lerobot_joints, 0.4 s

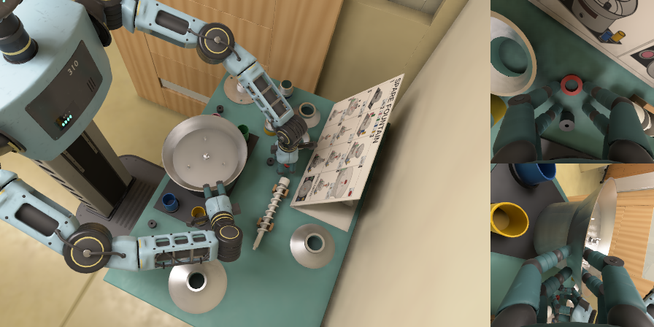R joints 60 12 -75 48 119 -86 -105, 447 23 129, -54 65 -54, -36 41 84, 3, tips 19 -8 129, 19 11 132, -19 11 132, -19 -8 130. L joints 74 20 -113 40 -78 60 -39, 586 238 15, 0 0 -100, 51 -86 0, 30, tips 19 22 131, 19 -24 131, -19 -22 131, -19 23 131. Torso joints 737. Base. Camera 672 -285 1143, -16 38 -91, 91 42 1
{"right_j1.pos": 59.8, "right_j2.pos": 12.1, "right_j3.pos": -74.5, "right_j4.pos": 48.0, "right_j5.pos": 119.1, "right_j6.pos": -86.4, "right_j7.pos": -104.6, "right_grip.pos": 2, "right_thumb_x.pos": 18.6, "right_thumb_y.pos": -7.5, "right_thumb_z.pos": 129.2, "right_index_x.pos": 18.6, "right_index_y.pos": 11.2, "right_index_z.pos": 132.0, "right_middle_x.pos": -18.6, "right_middle_y.pos": 11.1, "right_middle_z.pos": 131.9, "right_ring_x.pos": -18.6, "right_ring_y.pos": -7.9, "right_ring_z.pos": 130.1, "left_j1.pos": 74.0, "left_j2.pos": 19.7, "left_j3.pos": -112.7, "left_j4.pos": 40.0, "left_j5.pos": -78.0, "left_j6.pos": 60.3, "left_j7.pos": -39.2, "left_grip.pos": 27, "left_thumb_x.pos": 18.6, "left_thumb_y.pos": 21.8, "left_thumb_z.pos": 131.1, "left_index_x.pos": 18.6, "left_index_y.pos": -24.2, "left_index_z.pos": 131.5, "left_middle_x.pos": -18.6, "left_middle_y.pos": -22.4, "left_middle_z.pos": 131.2, "left_ring_x.pos": -18.6, "left_ring_y.pos": 23.4, "left_ring_z.pos": 131.3, "t1.pos": 736.8, "forward.pos": 0.0, "left.pos": 0.0, "turn_left.pos": 0.0}

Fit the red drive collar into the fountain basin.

{"right_j1.pos": 59.8, "right_j2.pos": 11.8, "right_j3.pos": -74.4, "right_j4.pos": 47.5, "right_j5.pos": 119.2, "right_j6.pos": -86.6, "right_j7.pos": -104.8, "right_grip.pos": 16, "right_thumb_x.pos": 18.5, "right_thumb_y.pos": -17.2, "right_thumb_z.pos": 130.3, "right_index_x.pos": 18.6, "right_index_y.pos": 17.1, "right_index_z.pos": 131.3, "right_middle_x.pos": -18.6, "right_middle_y.pos": 17.6, "right_middle_z.pos": 131.2, "right_ring_x.pos": -18.6, "right_ring_y.pos": -17.1, "right_ring_z.pos": 131.2, "left_j1.pos": 73.6, "left_j2.pos": 19.4, "left_j3.pos": -112.6, "left_j4.pos": 39.4, "left_j5.pos": -77.9, "left_j6.pos": 60.0, "left_j7.pos": -39.7, "left_grip.pos": 26, "left_thumb_x.pos": 18.6, "left_thumb_y.pos": 22.3, "left_thumb_z.pos": 131.2, "left_index_x.pos": 18.6, "left_index_y.pos": -23.1, "left_index_z.pos": 131.6, "left_middle_x.pos": -18.6, "left_middle_y.pos": -14.7, "left_middle_z.pos": 131.2, "left_ring_x.pos": -18.6, "left_ring_y.pos": 14.4, "left_ring_z.pos": 131.3, "t1.pos": 736.5, "forward.pos": 0.0, "left.pos": 0.2, "turn_left.pos": 0.0}
